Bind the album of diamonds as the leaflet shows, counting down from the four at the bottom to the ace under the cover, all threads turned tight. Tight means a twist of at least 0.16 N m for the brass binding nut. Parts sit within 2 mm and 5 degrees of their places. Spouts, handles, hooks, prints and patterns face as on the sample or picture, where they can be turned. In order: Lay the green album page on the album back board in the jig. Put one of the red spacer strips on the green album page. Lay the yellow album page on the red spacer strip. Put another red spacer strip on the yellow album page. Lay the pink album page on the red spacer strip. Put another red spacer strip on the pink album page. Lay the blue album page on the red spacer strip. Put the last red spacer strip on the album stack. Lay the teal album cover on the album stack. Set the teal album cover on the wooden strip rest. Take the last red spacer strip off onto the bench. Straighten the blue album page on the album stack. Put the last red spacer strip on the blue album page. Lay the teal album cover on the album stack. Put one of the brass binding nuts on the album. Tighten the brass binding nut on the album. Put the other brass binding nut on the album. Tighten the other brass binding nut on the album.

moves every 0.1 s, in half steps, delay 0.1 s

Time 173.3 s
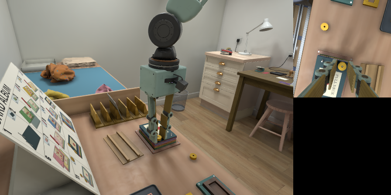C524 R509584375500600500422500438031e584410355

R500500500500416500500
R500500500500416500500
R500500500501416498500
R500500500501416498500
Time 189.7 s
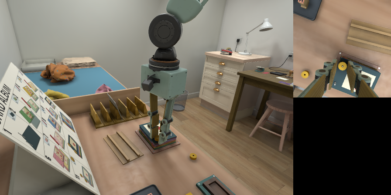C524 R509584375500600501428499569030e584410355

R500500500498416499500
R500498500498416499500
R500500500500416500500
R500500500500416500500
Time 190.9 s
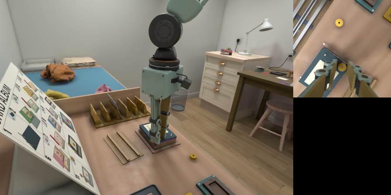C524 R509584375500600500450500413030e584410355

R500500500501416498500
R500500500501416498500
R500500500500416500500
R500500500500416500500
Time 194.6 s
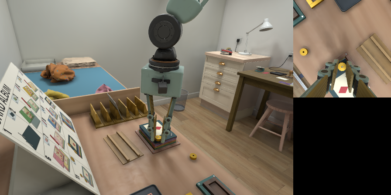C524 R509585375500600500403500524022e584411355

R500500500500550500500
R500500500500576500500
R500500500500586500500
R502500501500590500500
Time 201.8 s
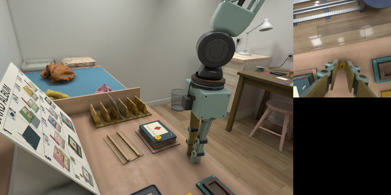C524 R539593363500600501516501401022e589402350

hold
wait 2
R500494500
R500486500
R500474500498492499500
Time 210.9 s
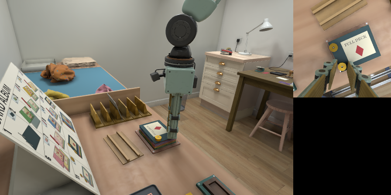C524 R522584382500600500500500600030e589405360

R500500500500414500500
R500500500500416500500
R500500500500416500500
R500500500500416500500
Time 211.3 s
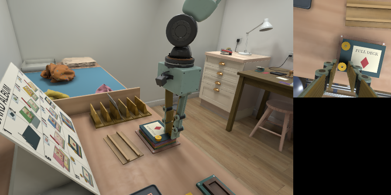C524 R522584382500600500443500582030e589405360

R500500500500416500500
R500500500500416500500
R500500500500416500500
R500500500500416500500
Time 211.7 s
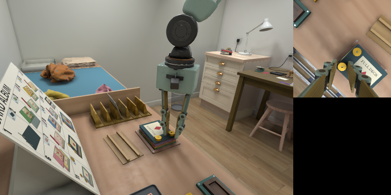C524 R522584382500600500406500535030e590405360

R499500502500416500500
R499500502500416500500
R500498500500416500500
R500498500500416500500
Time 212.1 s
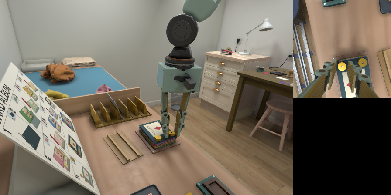C524 R522584382500600500403500475030e590405360

R500500500500416500500
R500500500500416500500
R500500500501416498500
R500500500501416498500
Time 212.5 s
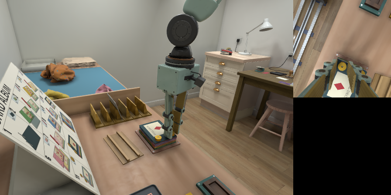C524 R522584382500600500434500425030e590405360

R498500499500416500500
R500500500500416500500
R500500500500418500500
R500500500500416500500
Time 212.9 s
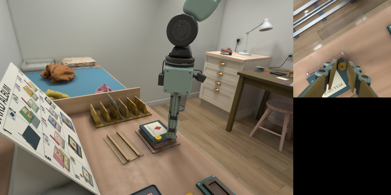C524 R522584382500600500489500401030e590405360

R500500500500416500500
R500500500500416500500
R500500500500416500500
R500500500501416498500
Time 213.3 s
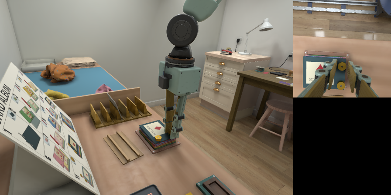C524 R522584382500600500547500412030e590405360

R500498500501416498500
R500500500500416500500
R502500501500416500500
R500500500500416500500
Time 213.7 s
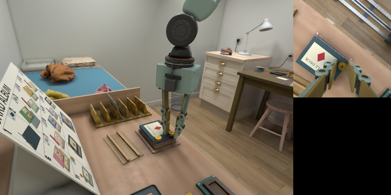C524 R522584382500600500589500454030e590405360

R498500499500416500500
R500500500500416500500
R500500500500418500500
R500500500500416500500
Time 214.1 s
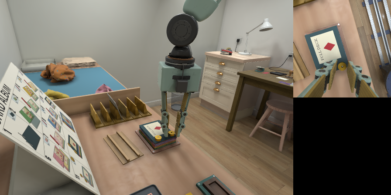C524 R522584382500600500598500520031e590405360

R500500500500416500500
R500500500500434500500
R500500500500466500500
hold
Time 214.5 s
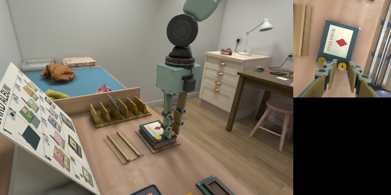C524 R522584382500600500580500560030e590405360

hold
R500500500500502500487
hold
hold
hold
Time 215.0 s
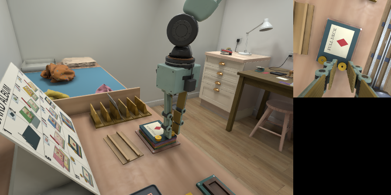C524 R522584382500600500579500561030e590405360

hold
hold
hold
hold
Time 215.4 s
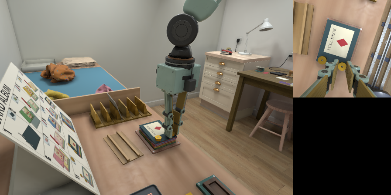C524 R522584382500600500579500561021e590405360

hold
hold
R500500500500534500500
R500502500500568500500
R500502500500586500500
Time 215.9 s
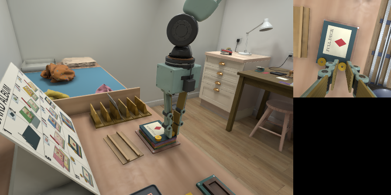C524 R522584382500600500588500548021e590405360

R500502500500586500500
R500502500500586500500
R500502500500588500500
R500502500500588500500
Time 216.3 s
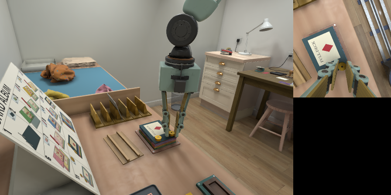C524 R522584382500600500599500488021e590405360

R500502500500586500500
R500502500500586500500
R500502500500588500500
R500502500500588500500
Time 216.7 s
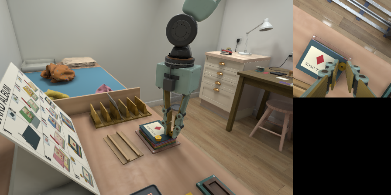C524 R522584382500600500573500432021e590405360

R500502500500586500500
R500502500500586500500
R500502500500588500500
R500502500500588500500
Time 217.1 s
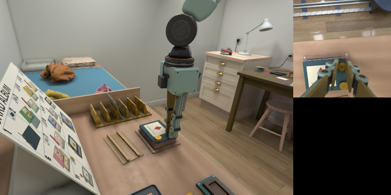C524 R522584382500600500520500402021e590405360

R500502500500588500500
R500502500502586501500
R500502500502586501500
R500502500500586500500
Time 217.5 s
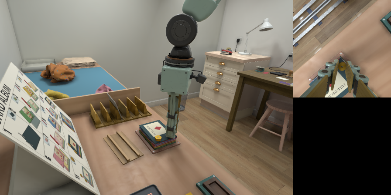C524 R522584382500600501459500409021e590405360

R500502500498588499500
R500502500500588500500
R500502500502588501500
R500502500502586501500
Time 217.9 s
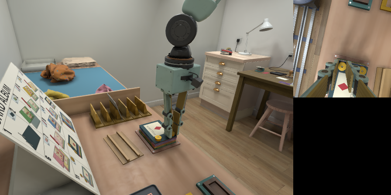C524 R522584382500600501413500451021e589405360

R500502500499586502500
R500502500499588502500
R500502500499588502500
R500502500500586500500
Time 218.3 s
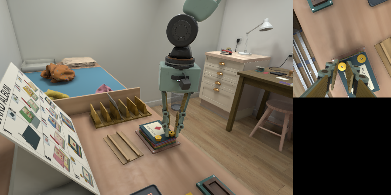C524 R522584382500600501401500511021e590405360

R500502500500586500500
R500502500500588500500
R500502500500588500500
R500502500500586500500
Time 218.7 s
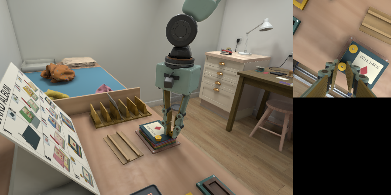C524 R522584382500600500426500567021e589405360

R500502500500586500500
R500502500500588500500
R500502500500588500500
R500502500502586501510
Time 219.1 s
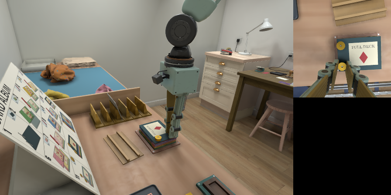C524 R522584382501600500479500598021e589405360

R500502500502560501509
hold
hold
R500500500500496500500
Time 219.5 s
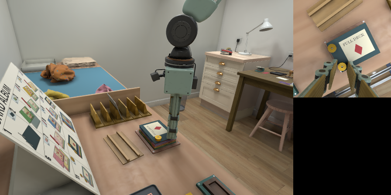C524 R522584382500600501514499599030e589405360

R500500500500472500500
R500500500500440500500
R500500500500420500500
R500500500500416500500
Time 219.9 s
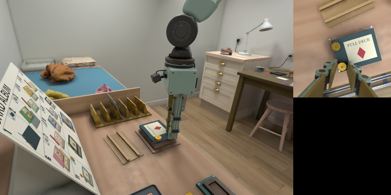C524 R522584382500600501486499599030e589405360

R500500500498416499500
R500498500498416499500
R499500502500416500500
R500500500500416500500
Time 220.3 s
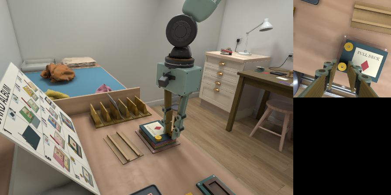C524 R522584382500600500427500568030e589405360

R500500500500416500500
R500500500500416500500
R500500500500416500500
R500500500500416500500
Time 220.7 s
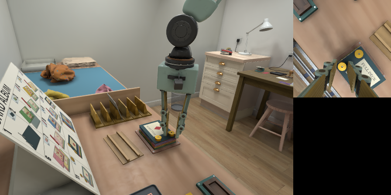C524 R522584382500600500402500522030e590405360

R500500500500416500500
R500500500500416500500
R500500500500416500500
R500500500500416500500
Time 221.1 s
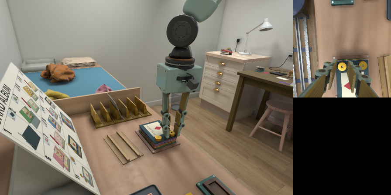C524 R522584382500600500411500455030e590405360

R500498500500418500500
R500500500501416498500
R500500500501416498500
R498500499500416500500
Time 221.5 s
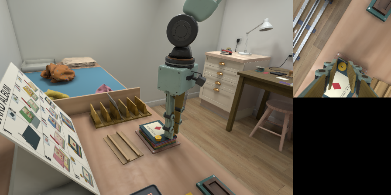C524 R522584382500600501451501413030e589405360

R500500500500416500500
R500500500500416500500
R500500500500416500500
R500498500500416500500
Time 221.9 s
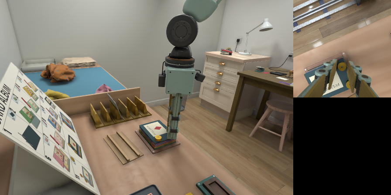C524 R522584382500600500510500400030e590405360

R500498500500416500500
R500500500500416500500
R500500500500416500500
R500500500500416500500
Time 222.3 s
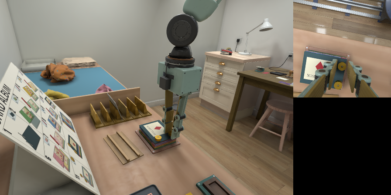C524 R522584382500600500559500419030e590405360

R500500500501418498500
R499500502501416498500
R500500500500416500500
R500500500500416500500
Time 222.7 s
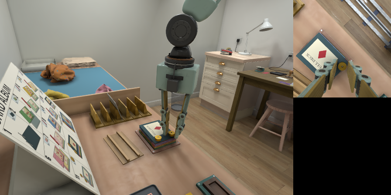C524 R522584382500600501594500467030e589405360

R500500500500416500500
R500500500500416500500
R502500501500416500500
R500500500500416500500
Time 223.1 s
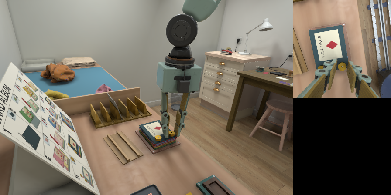C524 R522584382500600500597500526030e590405360

R500500500500432500500
R500500500500464500500
hold
R500500500500500500500
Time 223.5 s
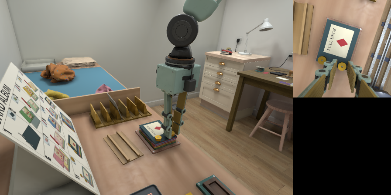C524 R522584382500600500579500561030e590405360

R500500500500500500487
hold
hold
hold
hold
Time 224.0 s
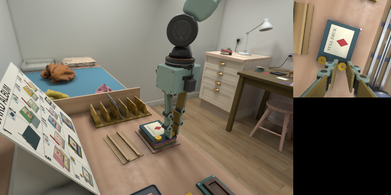C524 R522584382500600500579500561023e590405360

hold
hold
hold
R500500500500534500500
R500502500500568500500
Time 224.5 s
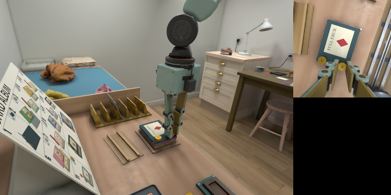C524 R522584382500600500579500561021e590405360

R500502500500586500500
R500502500500586500500
R500502500500588500500
R500502500500588500500
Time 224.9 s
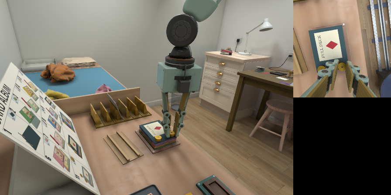C524 R522584382500600501599500511021e590405360

R500502500500588500500
R500502500500586500500
R500502500500586500500
R500502500500586500500
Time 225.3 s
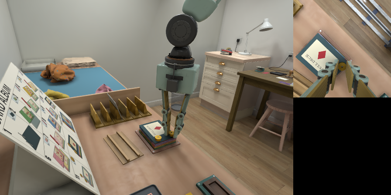C524 R522584382500600500587500451021e589405360

R500502500500588500500
R500502500500588500500
R500502500500586500500
R500502500502586501500
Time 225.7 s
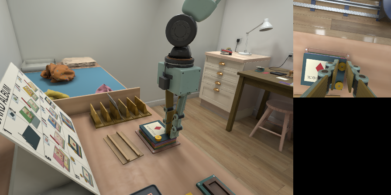C524 R522584382501600500541500409021e589405360

R500502500502588501500
R500502500500588500500
R500502500499586502500
R500502500499586502500
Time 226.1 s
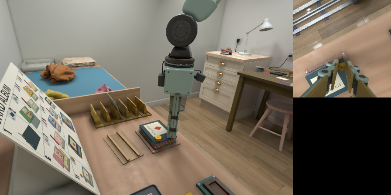C524 R522584382500600500480501402021e589405360

R500502500500586500500
R500502500500588500500
R500502500500588500500
R500502500500586500500
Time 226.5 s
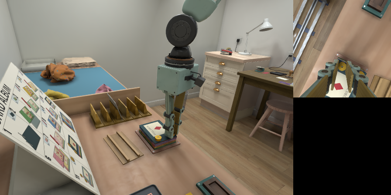C524 R522584382500600500427500432021e589405360

R500502500500586500500
R500502500500588500500
R500502500500588500500
R500502500500586500500
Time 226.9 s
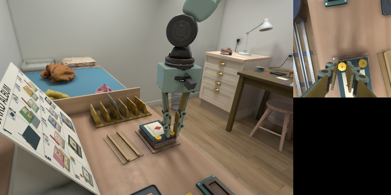C524 R522584382500600501401500488021e589405360

R500502500499586502500
R500502500499588502500
R500502500500588500500
R500502500500588500500
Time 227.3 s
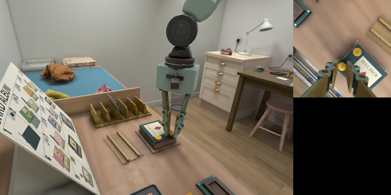C524 R522584382500600500412500548021e590405360

R500502500500586500500
R500502500500586500500
R500502500500586500500
R500502500500588500500
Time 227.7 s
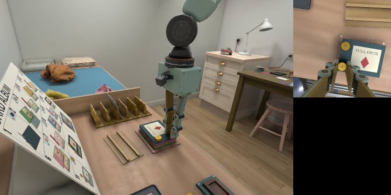C524 R522584382500600500457500590021e589405360

R500502500500586500510
R500502500500560500509
hold
hold
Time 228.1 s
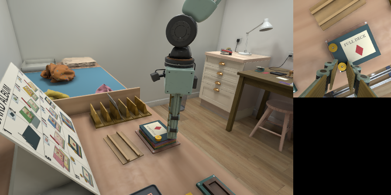C524 R522584382500600500512500599032e589405360

hold
R498500499500472500500
R498500499500440500500
R500500500500420500500
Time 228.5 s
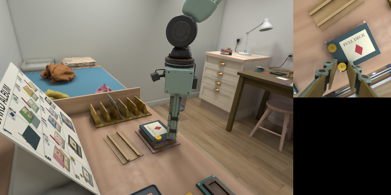C524 R522584382500600500507500600030e589405360

R502500501500416500500
R500500500500416500500
R500500500500416500500
R500498500500416500500
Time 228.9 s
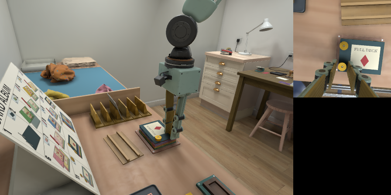C524 R522584382500600500451500587030e589405360

R500498500500416500500
R500500500500416500500
R500500500500416500500
R500500500500416500500
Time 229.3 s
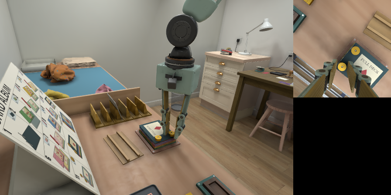C524 R522584382500600500410500544030e589405360

R499500502500416500500
R499500502500416500500
R500500500500416500500
R500500500500416500500
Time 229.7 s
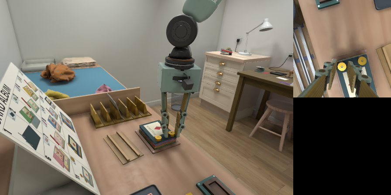C524 R522584382500600500401500485030e589405360

R500500500500416500500
R500500500500416500500
R500500500500416500500
R500500500501416498500
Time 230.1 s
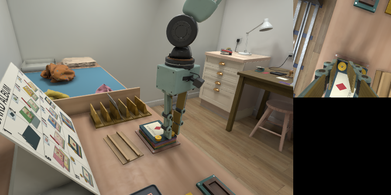C524 R522584382500600500428500431030e590405360

R500500500501416498500
R500498500500416500500
R500500500500416500500
R500500500500416500500
